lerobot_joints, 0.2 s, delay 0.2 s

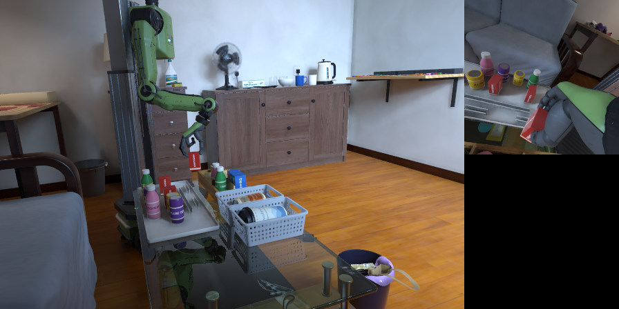R joints 0 15 83 -111 167, 302 -338 587, 13 -13 -98, -97 -21 -10, 42, tips 15 18 124, 24 75 125, 6 75 125, -10 43 56. Torso joints 636. Base. Camera 671 -1632 903, -15 96 -24, 99 14 -4
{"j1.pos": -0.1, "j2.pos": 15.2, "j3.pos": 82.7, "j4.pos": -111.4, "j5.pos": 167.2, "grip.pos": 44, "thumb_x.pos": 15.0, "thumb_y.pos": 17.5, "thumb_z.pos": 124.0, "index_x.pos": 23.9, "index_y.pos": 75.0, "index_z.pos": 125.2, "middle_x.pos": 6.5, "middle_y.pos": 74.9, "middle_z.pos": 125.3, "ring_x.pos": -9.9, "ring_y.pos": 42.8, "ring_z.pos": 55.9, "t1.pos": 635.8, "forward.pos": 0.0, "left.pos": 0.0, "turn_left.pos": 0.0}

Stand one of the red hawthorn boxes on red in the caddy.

{"j1.pos": -0.1, "j2.pos": 15.2, "j3.pos": 82.8, "j4.pos": -111.6, "j5.pos": 167.2, "grip.pos": 29, "thumb_x.pos": 15.7, "thumb_y.pos": 28.4, "thumb_z.pos": 122.3, "index_x.pos": 23.0, "index_y.pos": 68.8, "index_z.pos": 124.7, "middle_x.pos": 6.3, "middle_y.pos": 69.3, "middle_z.pos": 124.1, "ring_x.pos": -9.8, "ring_y.pos": 41.9, "ring_z.pos": 56.6, "t1.pos": 635.8, "forward.pos": 0.0, "left.pos": 0.0, "turn_left.pos": 10.5}
